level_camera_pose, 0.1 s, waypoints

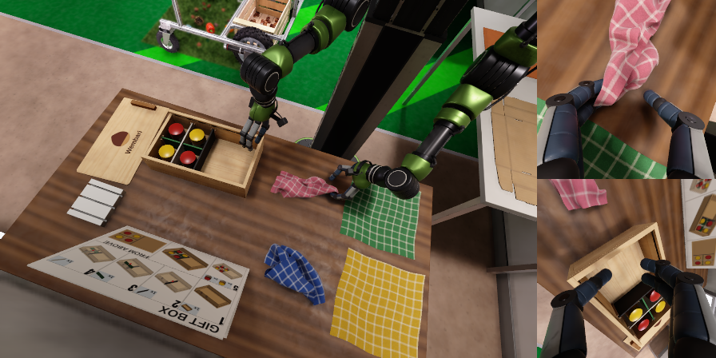R -3 654 425, -24 88 -41, -55 -47 -69, 40, tips 0 -29 146, 12 27 146, -12 28 146. L 292 786 337, -55 83 -2, -6 -2 100, 48, tips 0 33 146, 12 -32 147, -12 -32 147. Base. Camera 813, 6 91 41, 100 -7 0
R499664356476588459445453431040t500500500i500500500m500500500 L573697334445583498494498600048t500500500i500500500m500500500 B500500500

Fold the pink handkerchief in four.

R503665355479589460447455428039 L573697334445583497492498600048t500501500i500499500m500499500
